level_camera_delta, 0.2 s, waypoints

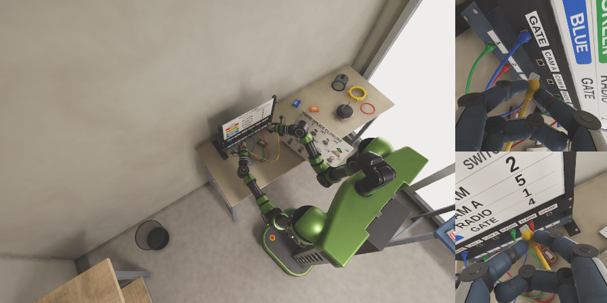R 229 1400 882, -38 68 62, 92 25 29, 0, tips 0 -12 146, 12 11 147, -12 -22 98. L 27 1507 795, -10 56 82, 25 -78 57, 0, tips 0 12 147, 12 -11 144, -12 22 97. Base. Camera 2552, -4 89 45, 100 5 0

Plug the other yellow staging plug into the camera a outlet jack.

R521530511495499499500t500512496i500482492m500500499 L506506512493515514501t500487495i500518490m500500500 B500500500
